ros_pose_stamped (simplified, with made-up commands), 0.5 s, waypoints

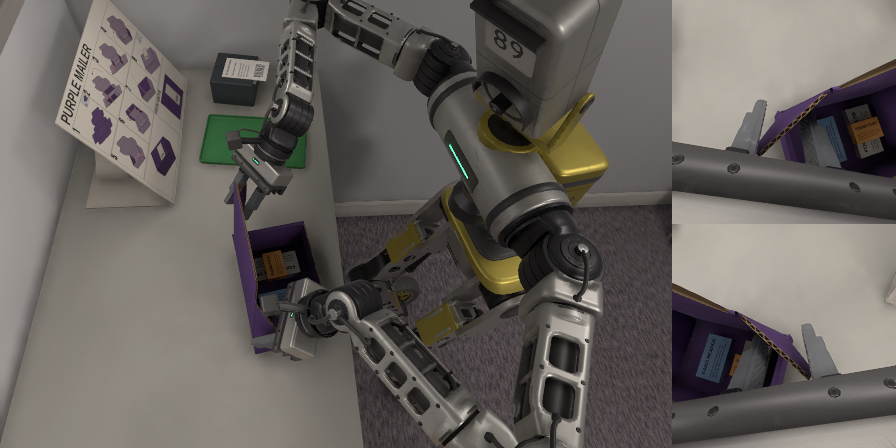R 479 -108 153, 58 27 -77, 43 -90 0, 38. L 479 144 152, 58 -28 -77, -43 -90 0, 37. Base. Camera 495 419 892, -21 -50 -84, -96 27 8
right_pose: {position: {x: 0.4788, y: -0.1076, z: 0.1525}, orientation: {x: -0.918, y: -0.205, z: -0.330, w: 0.075}}
right_gripper: {position: 0.0376}
left_pose: {position: {x: 0.4791, y: 0.1441, z: 0.1522}, orientation: {x: 0.917, y: -0.208, z: 0.331, w: 0.076}}
left_gripper: {position: 0.0371}
base: {forward: 0.0000, left: 0.0000, turn_left: 0.000}

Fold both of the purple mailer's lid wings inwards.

right_pose: {position: {x: 0.4439, y: -0.1425, z: 0.1519}, orientation: {x: -0.919, y: -0.202, z: -0.330, w: 0.073}}
right_gripper: {position: 0.0405}
left_pose: {position: {x: 0.4439, y: 0.1791, z: 0.1526}, orientation: {x: 0.918, y: -0.206, z: 0.331, w: 0.074}}
left_gripper: {position: 0.0400}
base: {forward: 0.0000, left: 0.0001, turn_left: 0.000}
